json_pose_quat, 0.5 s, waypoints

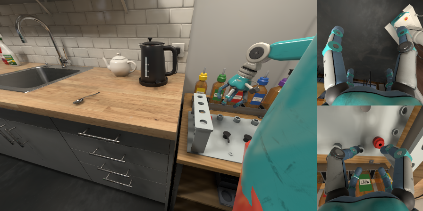R 213 -626 140, 19 10 -98, 98 -11 18, 61, tips 0 -37 123, 37 0 123, 0 37 123, -37 0 123. L 506 315 291, 0 0 -100, 0 -100 0, 126, tips 0 73 123, 73 0 123, 0 -73 123, -73 0 123. Base. Head -47 33. Camera 136 -65 415, 57 -61 -54, -73 -68 0
{"right": {"position": [0.213, -0.626, 0.140], "rotation": [0.027, 0.736, 0.668, 0.106], "gripper": 0.061, "thumb": [0.000, -0.037, 0.123], "index": [0.037, 0.000, 0.123], "middle": [0.000, 0.037, 0.123], "ring": [-0.037, 0.000, 0.123]}, "left": {"position": [0.506, 0.315, 0.291], "rotation": [0.000, 1.000, 0.000, -0.001], "gripper": 0.126, "thumb": [0.000, 0.073, 0.123], "index": [0.073, 0.000, 0.123], "middle": [0.000, -0.073, 0.123], "ring": [-0.073, 0.000, 0.123]}, "base": [0.000, 0.000, 0.000], "head": [-0.821, 0.575]}

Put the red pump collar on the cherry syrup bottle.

{"right": {"position": [0.258, -0.595, 0.056], "rotation": [0.031, 0.707, 0.698, 0.110]}, "left": {"position": [0.507, 0.315, 0.291]}}
